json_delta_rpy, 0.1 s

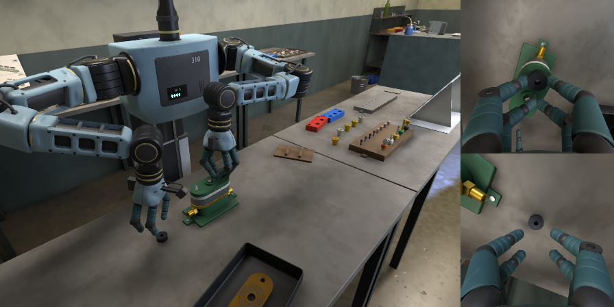R 315 -282 66, -9 -6 -99, 57 -82 0, 37, tips 19 -27 131, 19 27 131, -19 27 131, -19 -27 131. L 330 -67 116, 4 -10 -99, 94 34 1, 22, tips 19 19 131, 19 -19 131, -19 -6 126, -19 4 126. Base. Camera 834 -503 554, -63 60 -49, 70 72 -2

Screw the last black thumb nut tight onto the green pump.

{"left": {"position": {"x": -3.8, "y": 1.0, "z": 0.0}, "rotation": {"roll": 0.0, "pitch": 0.0, "yaw": -13.0}, "grip": 0.06}}
